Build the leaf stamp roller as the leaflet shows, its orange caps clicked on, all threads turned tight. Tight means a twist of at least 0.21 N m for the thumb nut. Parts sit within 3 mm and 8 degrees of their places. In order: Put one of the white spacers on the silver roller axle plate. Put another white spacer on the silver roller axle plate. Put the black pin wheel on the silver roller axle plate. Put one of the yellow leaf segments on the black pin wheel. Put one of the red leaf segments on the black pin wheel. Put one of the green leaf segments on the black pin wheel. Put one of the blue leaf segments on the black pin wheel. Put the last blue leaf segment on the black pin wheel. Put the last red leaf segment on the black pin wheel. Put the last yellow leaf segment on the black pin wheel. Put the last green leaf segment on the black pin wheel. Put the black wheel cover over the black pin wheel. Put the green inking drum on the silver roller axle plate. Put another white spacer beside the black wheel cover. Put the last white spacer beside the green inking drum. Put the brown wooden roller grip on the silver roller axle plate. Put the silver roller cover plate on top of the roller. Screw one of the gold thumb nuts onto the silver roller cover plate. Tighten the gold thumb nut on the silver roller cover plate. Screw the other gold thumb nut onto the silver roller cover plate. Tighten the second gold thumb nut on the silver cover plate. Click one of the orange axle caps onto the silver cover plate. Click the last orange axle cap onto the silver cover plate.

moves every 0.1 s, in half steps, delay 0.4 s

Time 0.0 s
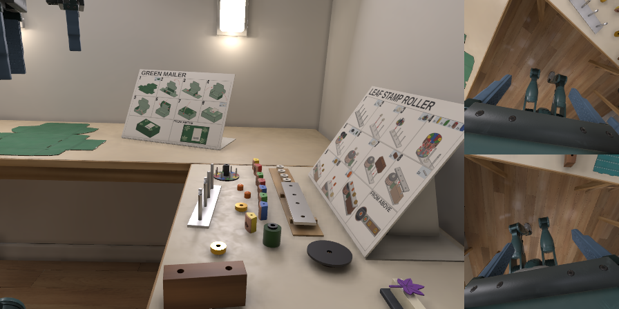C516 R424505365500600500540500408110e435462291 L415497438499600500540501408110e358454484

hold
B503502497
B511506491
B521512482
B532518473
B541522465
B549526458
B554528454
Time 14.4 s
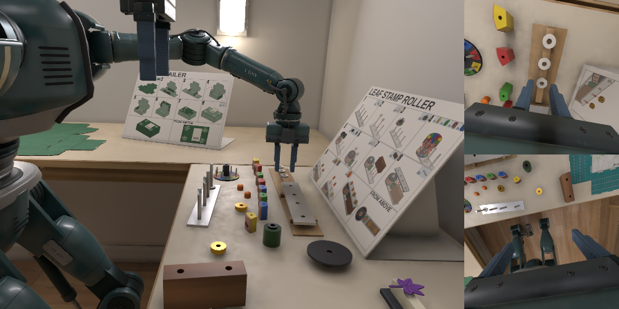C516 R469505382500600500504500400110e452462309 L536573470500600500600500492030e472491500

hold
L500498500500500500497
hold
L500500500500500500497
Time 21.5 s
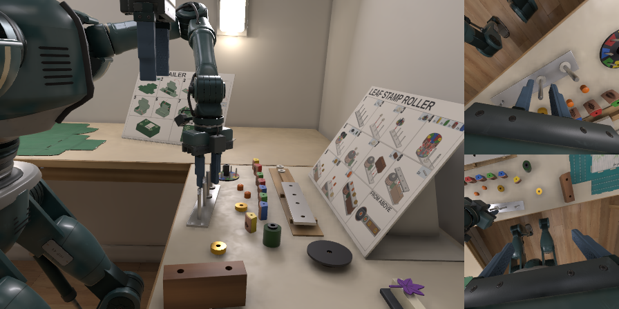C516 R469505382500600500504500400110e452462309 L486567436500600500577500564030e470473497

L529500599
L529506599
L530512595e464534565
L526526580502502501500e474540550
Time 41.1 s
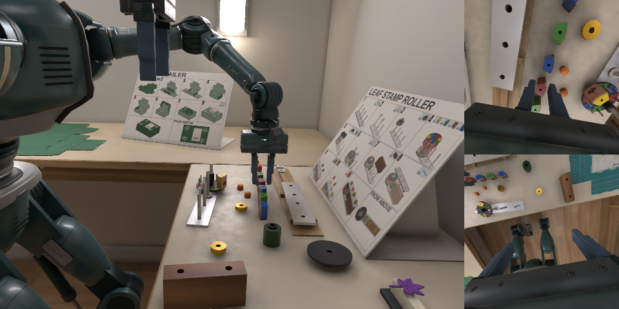C516 R469505382500600500504500400110e452462309 L518573449500600500400500500025e473482497

L500500500500500500497
hold
L500500500500500500497
hold
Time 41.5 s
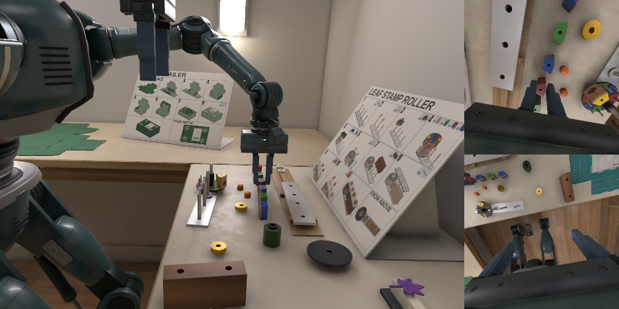C516 R469505382500600500504500400110e452462309 L518573449500600500400500500019e473482497

L500492500500500500497
L500482500
L500462500500508500500
L500442500500520500500
L498436499500540500500
L497446501500568500500e490474510
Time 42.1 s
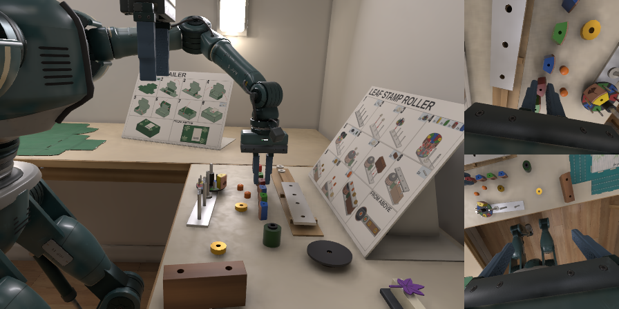C516 R469505382500600500504500400110e452462309 L518572449500600500400500500017e472482497

L493456503501586498500
L486462503503590499500
L479466503503592499500
L472472505500592500500
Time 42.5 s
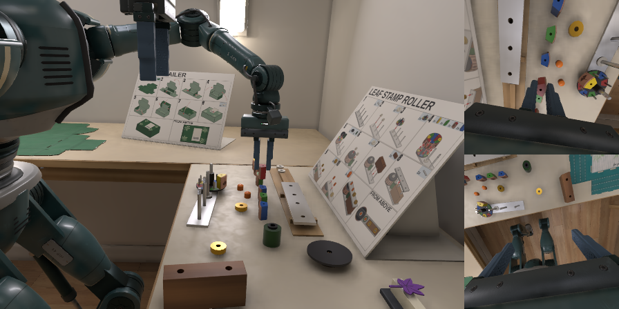C516 R469505382500600500504500400110e452462309 L518562449500600500401500515017e471477499

L467480506500594500500
L464488507500592500500
L461494508502592501500
L460498509503590499500e486496524
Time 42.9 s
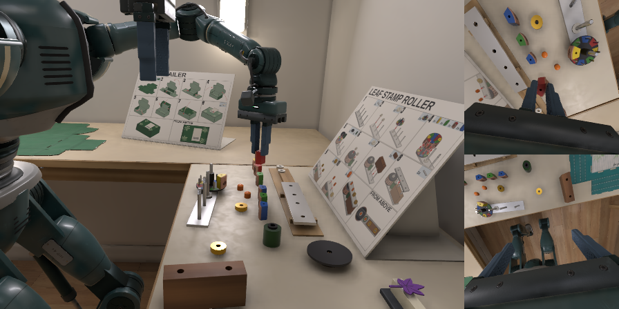C516 R469505382500600500504500400110e452462309 L516553449500600500431500572017e469474502

L459504506500592500500
L459508506500592500500
L461514508500590500500
L467518506500592500500
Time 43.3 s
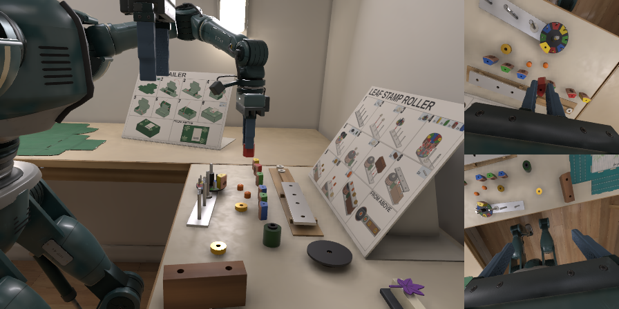C516 R469505382500600500504500400110e452462309 L508550451500600500493500600017e466474509

L472524505500588500500e495514514
L479528505502578501500e499510504
L486526503502560501500
L493520500500536500500
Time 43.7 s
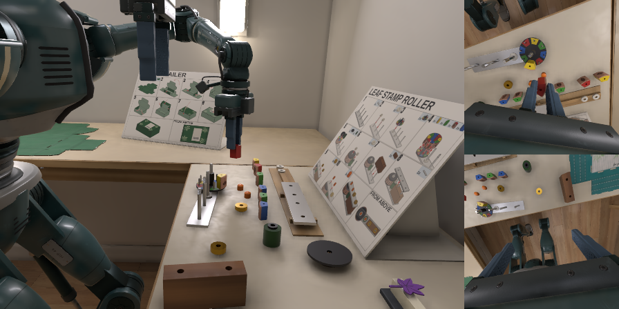C516 R469505382500600500504500400110e452462309 L499551452500600500557500582017e463475514

L497514501498518499500
L499508502500508500500
L500504500500504500500
hold
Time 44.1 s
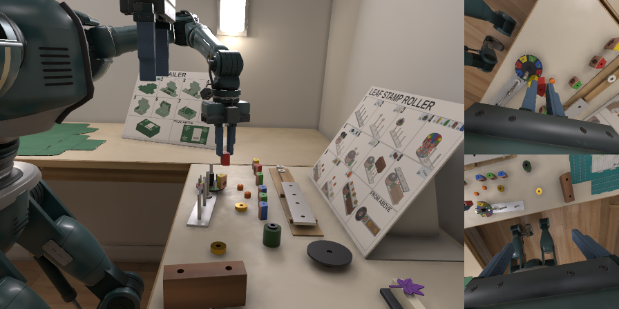C516 R469505382500600500504500400110e452462309 L495557453500600500592500538017e462478516

L500500500
hold
hold
L500502500
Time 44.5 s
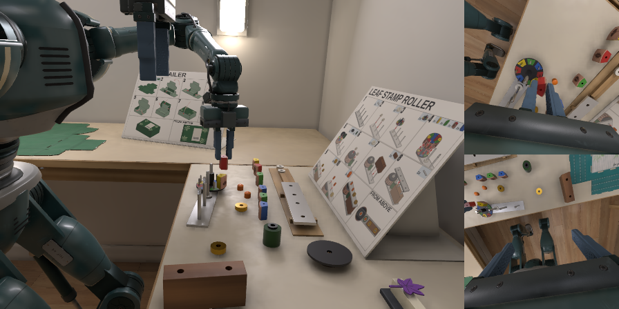C516 R469505382500600500504500400110e452462309 L494559453500600500596500529017e463479516

L499506502
L499510502
L499510502
L500510500
L498512499
L498512499
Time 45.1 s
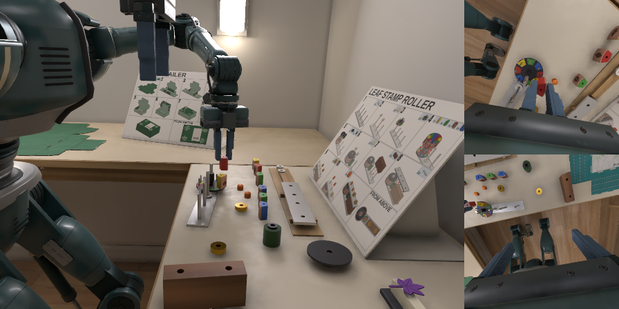C516 R469505382500600500504500400110e452462309 L494559453500600500596500529017e463479516

L498510499
L499508497
L499510497
L500510500
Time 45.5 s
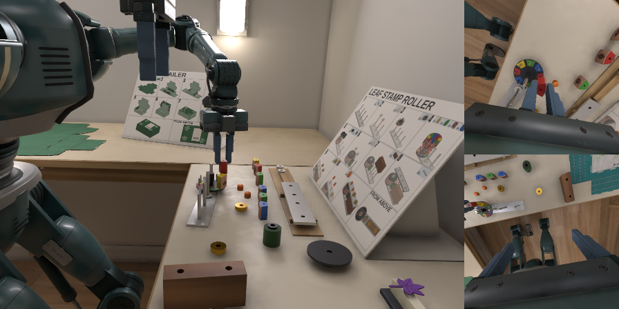C516 R469505382500600500504500400110e452462309 L494562453500600500596500529017e463481516

L501510503
L502510501
L500510500
L500510500
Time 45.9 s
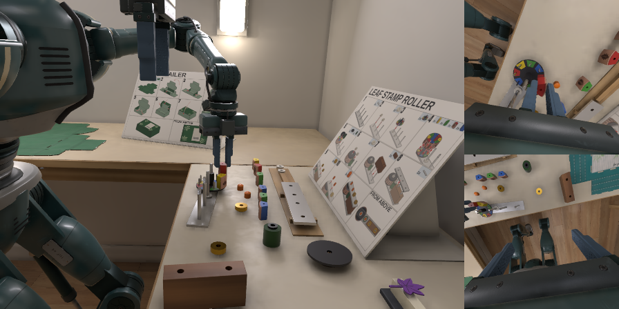C516 R469505382500600500504500400110e452462309 L493564453500600500596500529017e463482516

L500510500
L500510500
L500510500
L500508500
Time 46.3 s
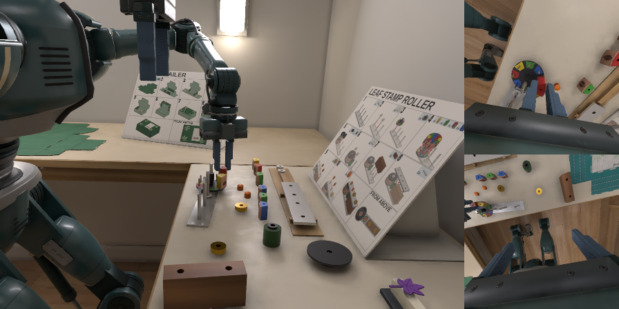C516 R469505382500600500504500400110e452462309 L494566453500600500596500529017e464483516

hold
hold
hold
L500500500500500500504
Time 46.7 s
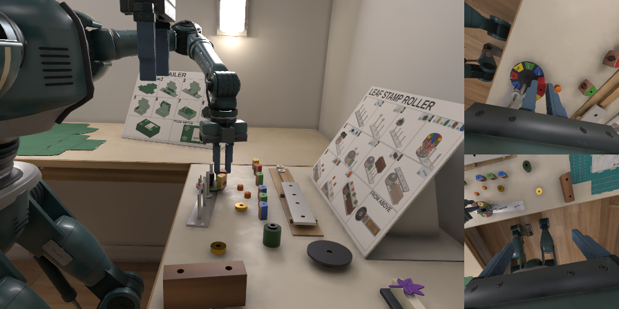C516 R469505382500600500504500400110e452462309 L494568453500600500596500529017e464484515

hold
L500492500
L500480500
L502458497500502500500
L507432490500504500500
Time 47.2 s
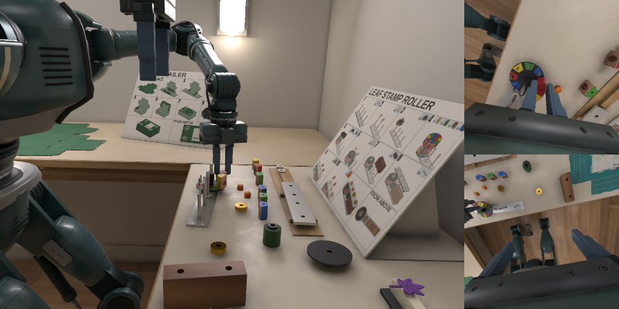C516 R469505382500600500504500400110e452462309 L494569453500600500596500529019e464484515

L525432471501510498500
L551462443502518501500e531482436
L569490423502522501500
L573504417500524500500
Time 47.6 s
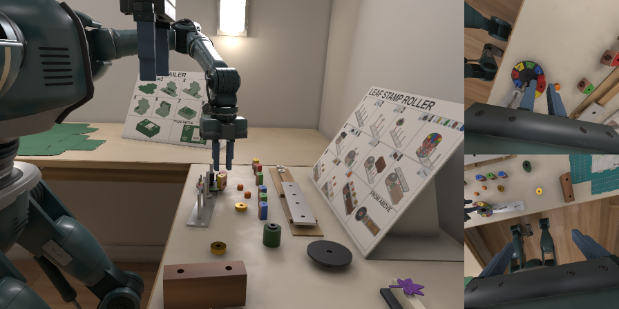C516 R469505382500600500504500400110e452462309 L494564453500600500596500529021e464482516

L568516421498522499500
L559532434498520499500
L542540456501516498500
L524536475501510498500
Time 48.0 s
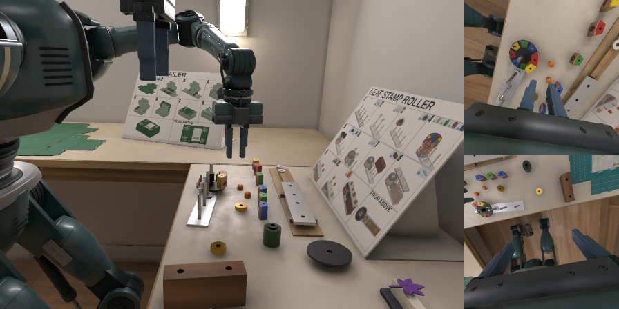C516 R469505382500600500504500400110e452462309 L504555442500600501598500518021e469478505

L511524491
L504512498498502499500
hold
hold
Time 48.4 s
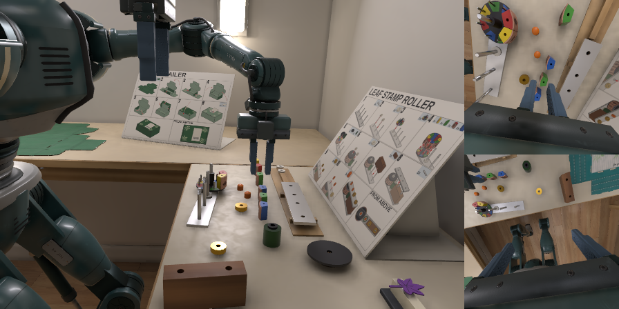C516 R469505382500600500504500400110e452462309 L516560428499600501600501503021e475486487

L500512500500500500507
L498526499500502500500
L497536501
L498536499
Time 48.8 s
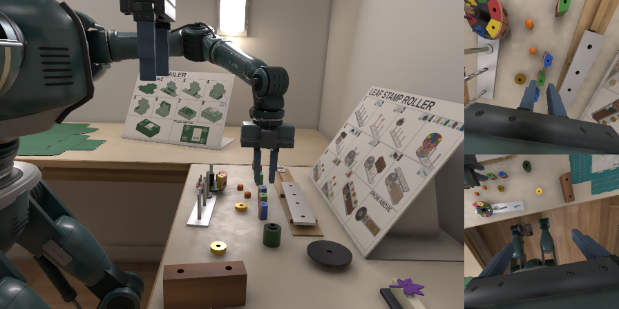C516 R469505382500600500504500400110e452462309 L518564427500600500600500500021e476488485

L500528500
L500520500
L500510500
L500504500
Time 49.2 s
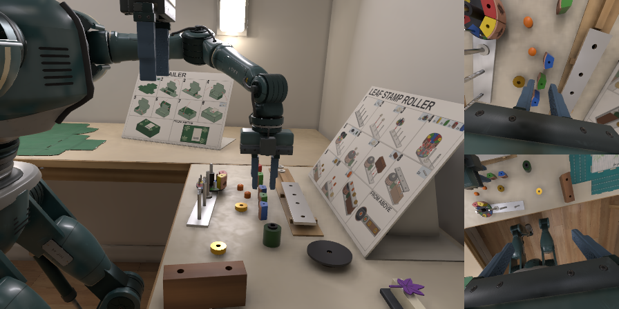C516 R469505382500600500504500400110e452462309 L517568427500600500600500499028e476490485

hold
hold
L500500500500500500497
hold
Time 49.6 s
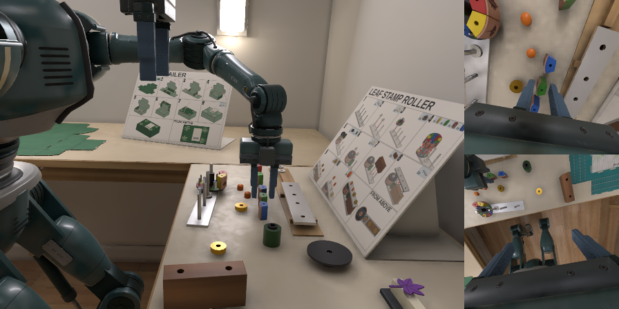C516 R469505382500600500504500400110e452462309 L517573427500600500600500499028e476493484

L500500500500500500497
L500500500500500500497
hold
L500500500500500500497
hold
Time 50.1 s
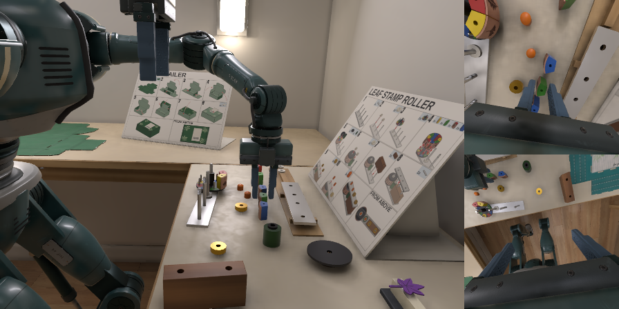C516 R469505382500600500504500400110e452462309 L517573427500600500600500499025e476493484

L500500500500500500497
hold
L500500500500500500497
hold
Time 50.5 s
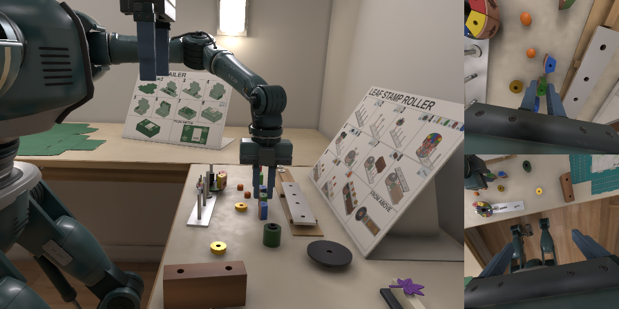C516 R469505382500600500504500400110e452462309 L517573427500600500600500499019e476493484

L500500500500500500497
L500498500
L500488500
L500476500
L500454500500494500500
L497436501500484500500
L493428503500458500500
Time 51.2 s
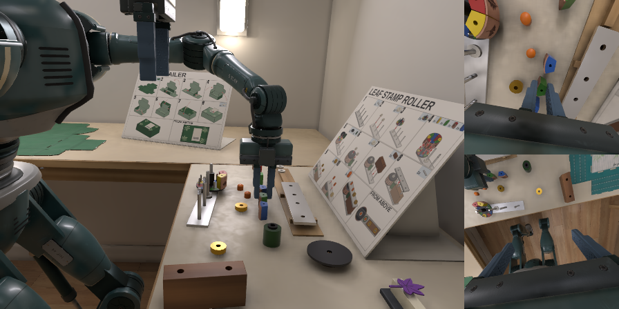C516 R469505382500600500504500400110e452462309 L517573427500600500600500499017e476493484

L486434507500432500500
L471444514500418500500e487448527
L455458523499414502500e483452539
L447476529499414502500e481458543
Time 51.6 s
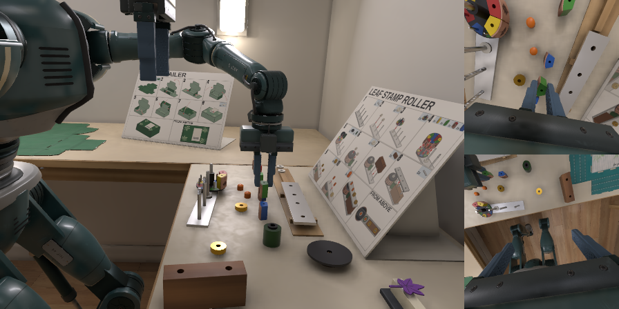C516 R469505382500600500504500400110e452462309 L517564427500600500600500505017e476488486

L443488531499414502500e480466544
L440496532499414502500
L438504531499414502500
L440514532502414501500
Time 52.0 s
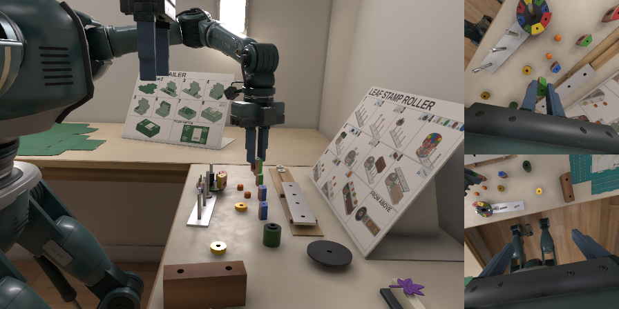C516 R469505382500600500504500400110e452462309 L511552430500600500582500557017e473478492

L447520529502418501500
L458528522499428502500
L473532515499442502500
L486528507500464500500
